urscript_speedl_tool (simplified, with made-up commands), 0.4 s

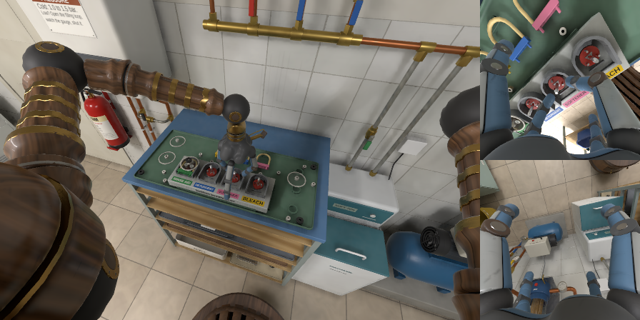R 820 449 153, 0 100 0, -25 0 97, 195, tips 0 -110 179, 109 0 179, 0 109 179, -109 0 179. L -12 614 485, 0 100 0, 96 0 -29, 39, tips 0 29 179, 118 0 176, 0 -29 179, -117 0 176. Base. Camera 709, 0 75 66, 100 0 0

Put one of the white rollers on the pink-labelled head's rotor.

right: speedl(in_tool([-0.002, 0.000, 0.002, 0.00, 0.00, 0.00]), a=5)
right: rq_move(0)
right: set_thumb([0.000, 0.000, 0.000])
right: set_index([0.000, 0.000, 0.000])
right: set_middle([0.000, 0.000, 0.000])
right: set_ring([0.000, 0.000, 0.000])
left: speedl(in_tool([0.110, 0.169, -0.049, 0.00, 0.01, -0.09]), a=5)
left: rq_move(205)
left: set_thumb([0.000, 0.000, 0.000])
left: set_index([0.048, 0.000, -0.033])
left: set_middle([0.000, 0.000, 0.000])
left: set_ring([-0.051, 0.000, -0.034])
set_base([0.000, 0.000, 0.000])
